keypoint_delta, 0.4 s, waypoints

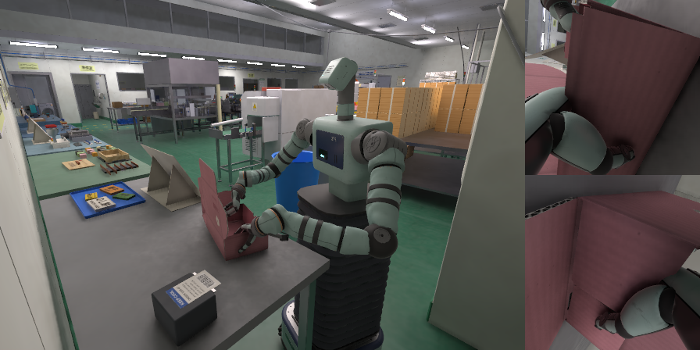R -179 494 980, -83 46 -32, 44 17 -88, 0, tips 13 34 105, 18 46 105, 3 44 105. L -86 512 766, -51 85 -14, 46 13 -88, 15, tips 14 -26 104, 21 -53 104, 5 -53 104. Base. Camera 545, 0 31 95, 100 1 0

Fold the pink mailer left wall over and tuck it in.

R500511502496491500500493493t502513495i499493497m501497499 L501504499492496511506501486t502467483i497518492m500510496 B500500500
